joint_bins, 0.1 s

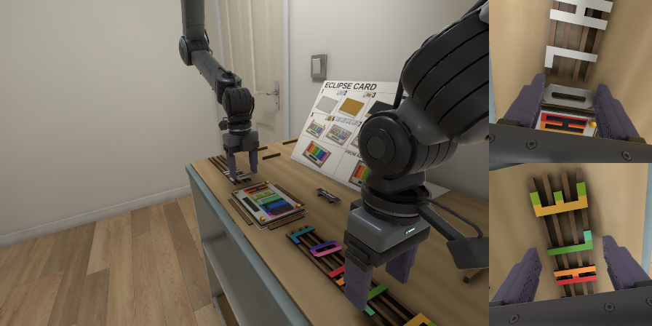R joints -23 68 -80 109 18 -38 -5, -51 -342 53, 0 0 -100, -99 17 0, 74. L joints 9 38 -99 108 -9 -69 6, 35 105 52, 0 0 -100, 99 -17 0, 59. Torso joints 757. Base. Camera -324 -443 348, 51 77 -38, 81 -58 -8

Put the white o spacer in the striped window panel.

128 128 128 128 128 128 128 201 125 116 131 121 126 122 129 134 128 128 128 128
